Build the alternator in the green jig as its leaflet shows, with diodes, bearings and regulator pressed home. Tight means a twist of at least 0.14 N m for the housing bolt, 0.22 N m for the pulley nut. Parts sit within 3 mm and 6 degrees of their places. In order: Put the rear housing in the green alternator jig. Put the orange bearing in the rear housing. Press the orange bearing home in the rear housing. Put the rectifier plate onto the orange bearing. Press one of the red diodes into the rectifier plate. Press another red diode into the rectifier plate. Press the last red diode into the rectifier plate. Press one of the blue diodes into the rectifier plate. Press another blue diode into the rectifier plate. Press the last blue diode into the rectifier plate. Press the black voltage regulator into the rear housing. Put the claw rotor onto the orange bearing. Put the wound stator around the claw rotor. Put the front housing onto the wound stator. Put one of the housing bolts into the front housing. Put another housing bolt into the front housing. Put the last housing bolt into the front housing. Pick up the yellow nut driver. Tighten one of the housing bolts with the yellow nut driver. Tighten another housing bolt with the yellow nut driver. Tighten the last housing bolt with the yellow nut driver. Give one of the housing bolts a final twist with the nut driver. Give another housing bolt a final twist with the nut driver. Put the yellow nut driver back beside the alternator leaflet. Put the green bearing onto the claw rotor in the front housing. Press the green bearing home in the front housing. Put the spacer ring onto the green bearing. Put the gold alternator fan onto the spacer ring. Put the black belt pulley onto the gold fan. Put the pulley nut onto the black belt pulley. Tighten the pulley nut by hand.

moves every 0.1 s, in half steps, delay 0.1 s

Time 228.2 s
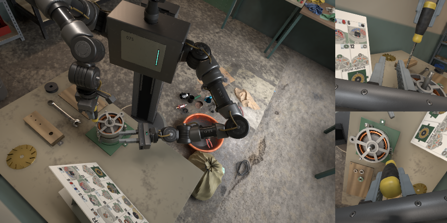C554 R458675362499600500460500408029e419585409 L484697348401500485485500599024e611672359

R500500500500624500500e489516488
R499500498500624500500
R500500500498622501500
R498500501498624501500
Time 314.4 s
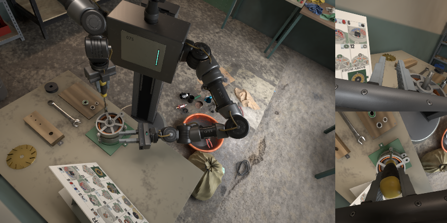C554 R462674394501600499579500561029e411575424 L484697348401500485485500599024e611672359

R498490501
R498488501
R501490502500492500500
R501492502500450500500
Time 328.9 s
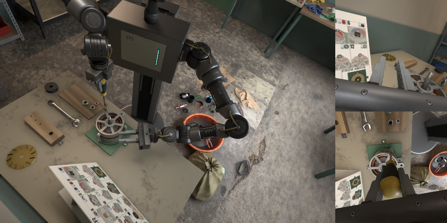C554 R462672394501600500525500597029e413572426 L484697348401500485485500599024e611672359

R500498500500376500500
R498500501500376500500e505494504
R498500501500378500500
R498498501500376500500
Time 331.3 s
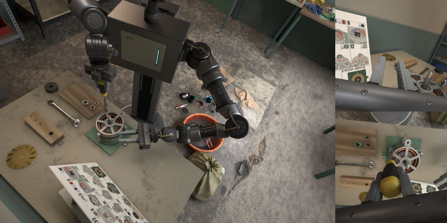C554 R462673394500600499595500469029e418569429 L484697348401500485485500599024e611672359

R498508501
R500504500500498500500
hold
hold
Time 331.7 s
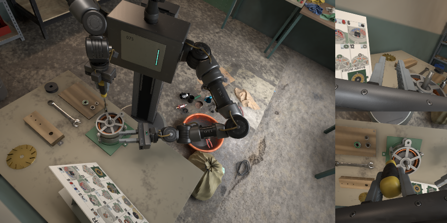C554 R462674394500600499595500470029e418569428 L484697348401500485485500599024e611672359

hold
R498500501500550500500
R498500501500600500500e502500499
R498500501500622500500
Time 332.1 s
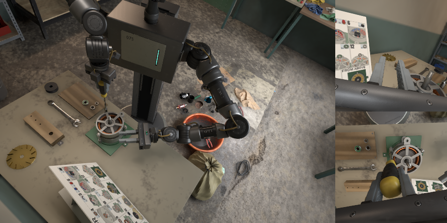C554 R461674394499600499572500431029e418569428 L484696348401500485485500599024e611672359

R500500500500622500500
R500500500500622500500e499504496
R500502500500622500500
R500502500500624500500e499502498
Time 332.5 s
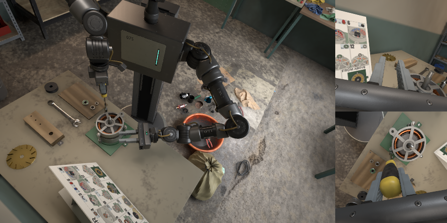C554 R461674394499600500504501400029e418570427 L484697348401500485485500599024e611672359

R500502500500624500500
R498502501500624500500
R498500501498624501500e493502498
R500500500498622501500
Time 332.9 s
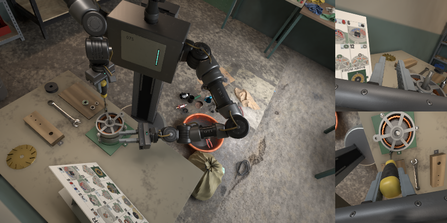C554 R461675394500600502426501433029e416571426 L484697348401500485485500599024e611672359

R500498500498624501500e498500501
R500498500498624501500
R500500500498624501500e498500501
R500500500498624501500
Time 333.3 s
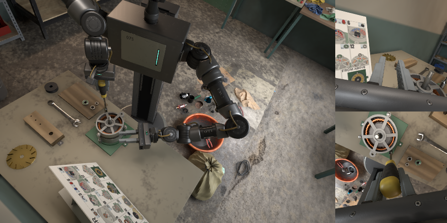C554 R461675394501600502401500516029e415572426 L484697348401500485485500599024e611672359

R500500500498624501500
R500500500500624503500e500502500
R499500498500624503500
R499500498500624503500e503498500
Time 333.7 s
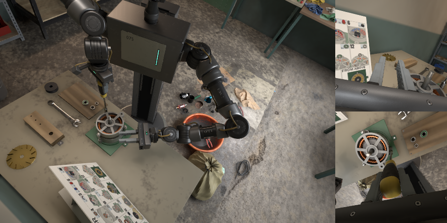C554 R462675394501600501449500586029e414573426 L484697348401500485485500599024e611672359

R497500500500624503500
R498500501500624503500e503498500
R498500501500624503500
R500500500500622503500e506498498
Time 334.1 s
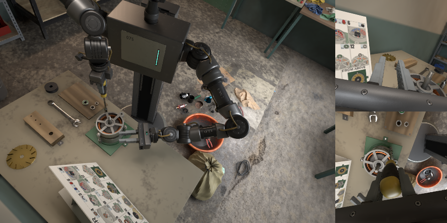C554 R462675394501600499545500589029e413573425 L484697348401500485485500599024e611672359

R499500498500616503500
R497500500501574502500
R497498500501530502500
hold
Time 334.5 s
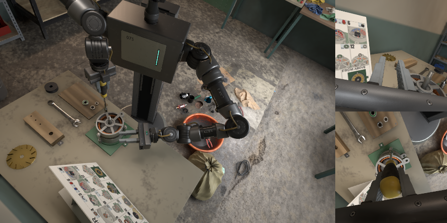C554 R462675394501600500579500561029e413574425 L484697348401500485485500599024e611672359

hold
hold
R500494503
R498490501
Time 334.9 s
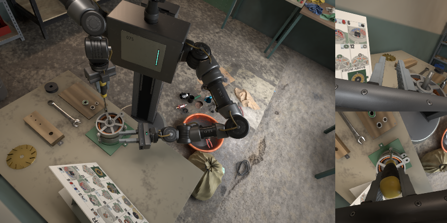C554 R462674394501600500579500561029e413573425 L484697348401500485485500599024e611672359

R498488501
R500490500500492500500e503492510
R501494502500450500500e503492510
R501496502500406500500
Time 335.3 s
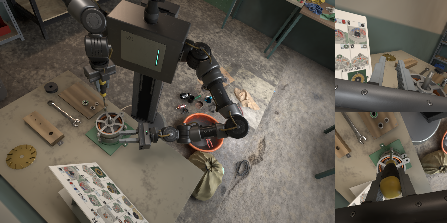C554 R462673394500600500570500571029e414572427 L484697348401500485485500599024e611672359

R500498500500382500500e500496503
R500500500500376500500
R500500500500376500500e502496503
R498500501500378500500
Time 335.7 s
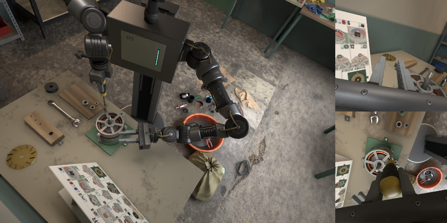C554 R462673394500600500492500600029e414572427 L484697348401500485485500599024e611672359

R498498501500376500500e505494506
R500498500500376500500
R500498500500376500500e508494504
R500500500500376500500
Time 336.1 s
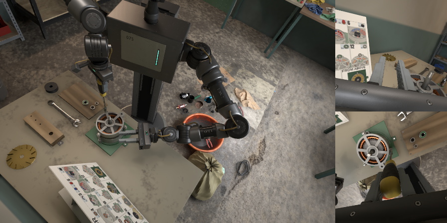C554 R461672394500600501412500548029e415571427 L484697348401500485485500599024e611672359

R500500500500378500500e506496505
R498500501500376500500
R498498501500376500500e508494504
R500498500500374500500
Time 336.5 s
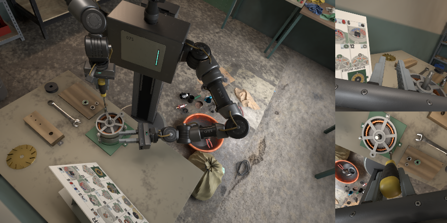C554 R461672394499600501404500473029e416570428 L484696348401500485485500599024e611672359

R500500500500374500500e510494503
R500500500502376499500
R500498500500376500500e509496506
R500498500500376500500
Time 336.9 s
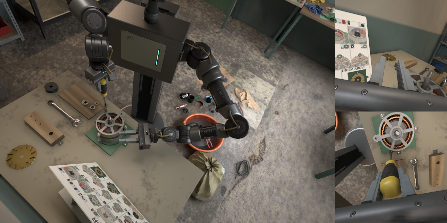C554 R461672394499600500471500404029e417569429 L484697348401500485485500599024e611672359

R500500500500378500500e509494506
R501500502500376500500e495504496
R500498500500376500500
R500498500500376500500
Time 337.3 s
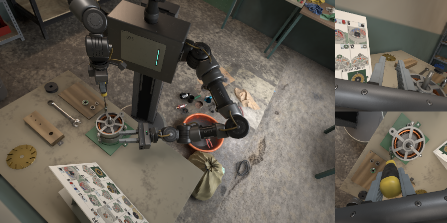C554 R461672394499600499556500417029e417570429 L484697348401500485485500599024e611672359

R500500500500378500500
R501500502500384500500
R503500500501426502500
R500502500501470502500
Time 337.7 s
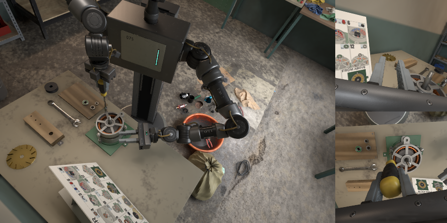C554 R462673394499600499594500467029e416570428 L484697348401500485485500599024e611672359

R500506500
R500508500
R500508500
R500506500
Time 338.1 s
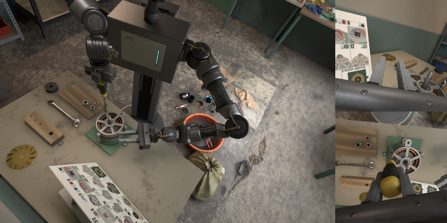C554 R462674394499600500595501469029e417571427 L484697348401500485485500599024e611672359

R500504500500498500500
hold
hold
R498502501499550498500e500500503
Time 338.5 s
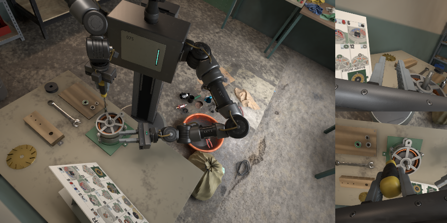C554 R462674394499600499595501470029e417571427 L484696348401500485485500599024e611672359

R498502501499600498500
R498502501500622500500e498502497
R498500501500622500500
R498500501500624500500e500502497
